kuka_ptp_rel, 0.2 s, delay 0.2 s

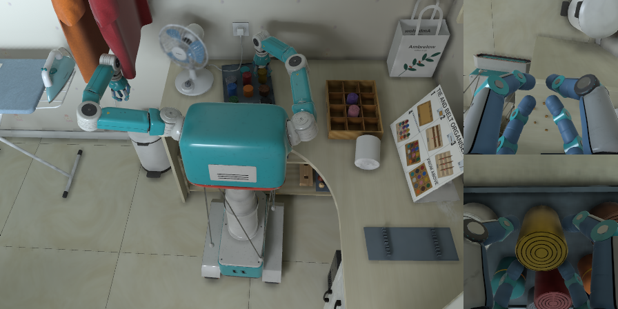R joints 100 20 -91 44 -74 81 79, 602 -72 68, 0 0 -100, -81 59 0, 59, tips 0 -36 123, 36 0 123, 0 36 123, -36 0 123. L joints 91 126 -82 114 -70 93 60, 279 558 198, -1 1 -100, 60 80 0, 20, tips 0 17 123, 17 0 123, 0 -17 123, -17 0 123. Torso joints 320. Base. Camera -1026 -188 1621, 57 11 -81, 10 -99 -7

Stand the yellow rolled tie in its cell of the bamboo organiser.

R: PTP_REL {A1 0.00, A2 -0.04, A3 0.00, A4 -0.05, A5 0.00, A6 0.01, A7 -0.01}
R: GRIP(59.9)
L: GRIP(19.7)
